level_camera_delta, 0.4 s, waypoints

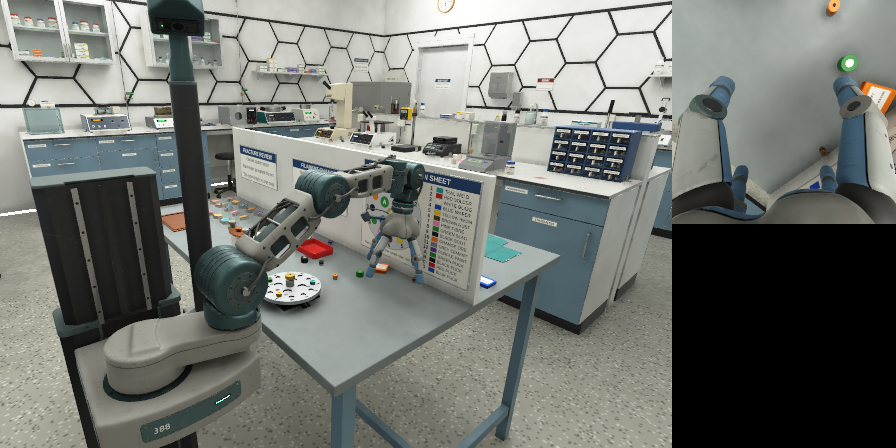R 171 472 1000, -8 99 -7, 77 11 63, 160, tips 0 -93 157, 93 0 158, 0 94 158, -93 0 158. Base. Camera 1407, 1 33 94, 100 -2 0

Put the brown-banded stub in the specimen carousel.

R503513502501500498500t500499500i500500500m500499500r500500500 B500500500
